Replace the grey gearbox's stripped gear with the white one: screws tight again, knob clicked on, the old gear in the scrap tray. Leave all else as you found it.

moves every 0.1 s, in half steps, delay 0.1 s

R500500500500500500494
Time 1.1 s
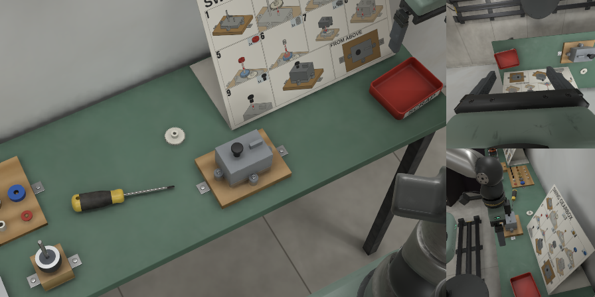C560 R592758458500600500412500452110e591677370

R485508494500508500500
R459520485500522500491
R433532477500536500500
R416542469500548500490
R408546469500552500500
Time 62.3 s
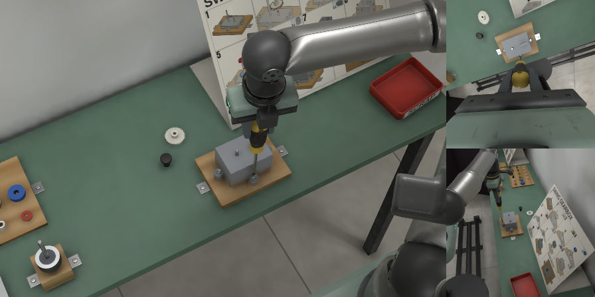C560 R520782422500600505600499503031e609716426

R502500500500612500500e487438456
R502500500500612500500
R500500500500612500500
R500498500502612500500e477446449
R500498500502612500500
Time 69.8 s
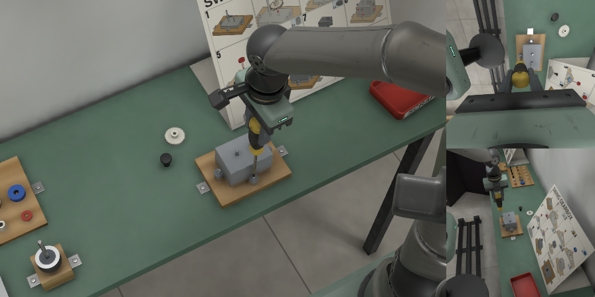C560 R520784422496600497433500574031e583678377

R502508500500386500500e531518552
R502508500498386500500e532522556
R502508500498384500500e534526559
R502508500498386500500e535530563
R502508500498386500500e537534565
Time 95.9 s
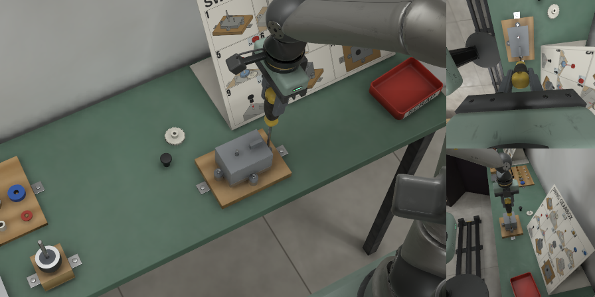C560 R527784438496600497437500578031e590682388

R502506500498386500500e535526551
R502506500498386500500
R502506500498386500500e537536555
R502506500498386500500
R502506500498384500500e535542555
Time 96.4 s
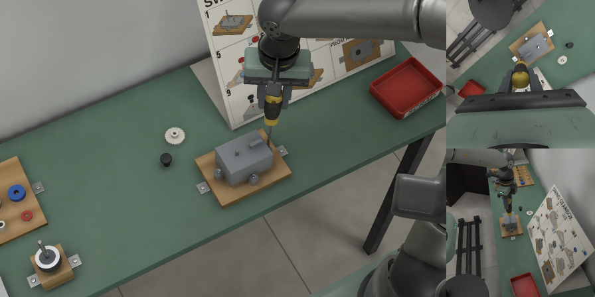C560 R527784438502600495402501483031e599690400

R502506500498384500500
R502506502498386500500e533546551
R500506502498386500500
R500506502498386500500e528548548
R500506500498386500500
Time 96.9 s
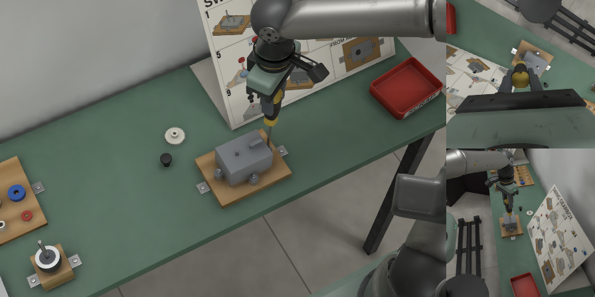C560 R527784438506600499468501405031e607701413

R502506500498386500500e530552544
R502506500498384500500
R500506502498386500500e527558540
R500506502498386500500
R500506502498386500500
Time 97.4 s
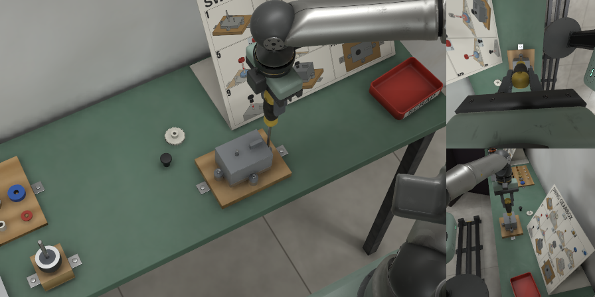C560 R527784438505600505568500427031e613714423

R500506500498386500500e524564537
R500506500498386500500
R500506502496386501500
R500506500498392500500e517564528
R502506500498432500500
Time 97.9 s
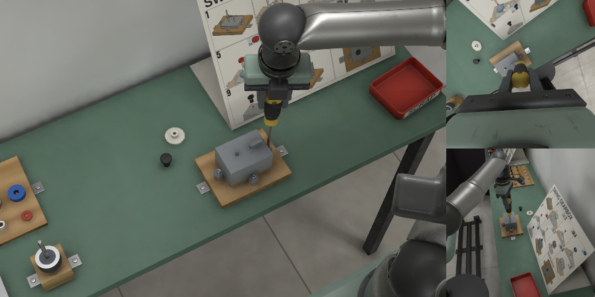C560 R527784438499600507597499523031e618730431

hold
hold
hold
R500496500
R500486500498506500500
R500484500500546500500
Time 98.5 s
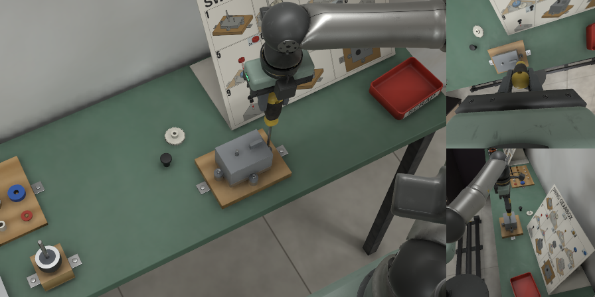C560 R527783438498600506595500531031e618731431

R502492502500590500500e490450477
R502498500500608500500e488446474
R502500500500610500500
R500498500500612500500e480442467
R500498500500614500500
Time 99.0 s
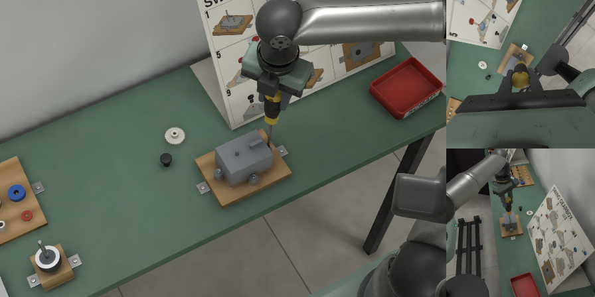C560 R527782438504600504579500439031e615716423

R500500500500612500500e476448467
R500498500502610498500
R500498500500612498500e476454463
R500500498500612500500
R500500500502612500500e477456459
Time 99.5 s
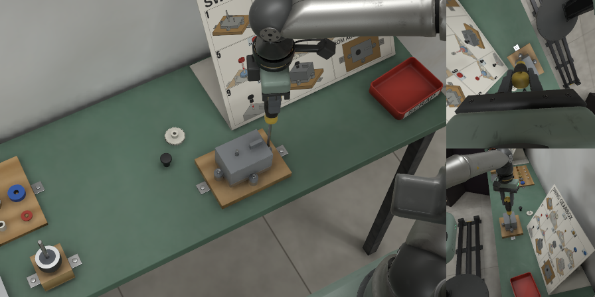C560 R527782438507600499484500401031e608702413

R500498500502612500500
R500500500500612500500e475460458
R500500500500610500500
R498500500500610500500e472464456
R498498498502612500500
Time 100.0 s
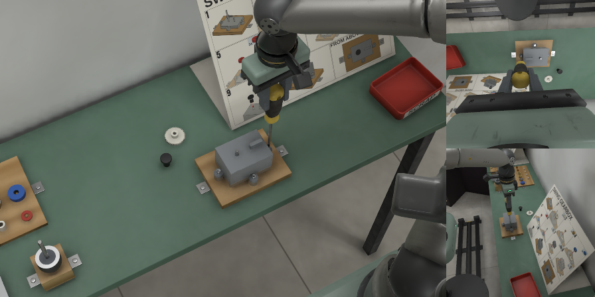C560 R527782438503600494406500467031e600691401

R500500500502612500500e470466452
R500500500500612500500
R500500500500612500500
R498498500502612500500e468476453
R500498500502610500500
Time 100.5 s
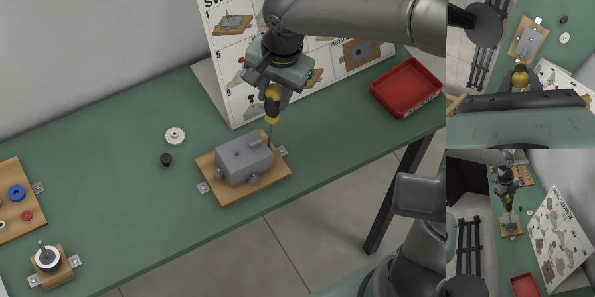C560 R527782438497600495426501567031e591683388

R502502502500602502500
R498510500500564502500
R500518500500514500500
R502516500500456498500e517512530
R502506498500410498500e531518541
